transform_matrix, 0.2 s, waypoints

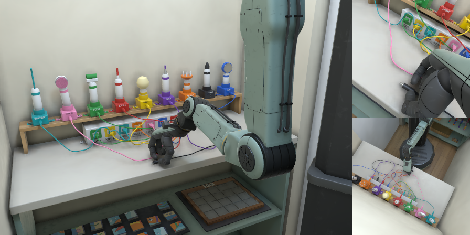R 462 -148 3, 9 22 -97, 92 -40 0, 7, tips 22 38 129, 24 75 130, 8 52 89, -13 49 79. Base. Camera -127 633 533, 51 -79 -35, -84 -54 -2
matrix: 0.385 0.918 0.093 0.462 0.891 -0.396 0.223 -0.148 0.241 -0.003 -0.970 0.003; gripper: 0.007; thumb: 0.022 0.038 0.129; index: 0.024 0.075 0.130; middle: 0.008 0.052 0.089; ring: -0.013 0.049 0.079
base: 0.000 0.000 0.000

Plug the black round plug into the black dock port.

matrix: 0.386 0.918 0.093 0.462 0.890 -0.397 0.223 -0.148 0.242 -0.003 -0.970 -0.002; ring: -0.013 0.048 0.079
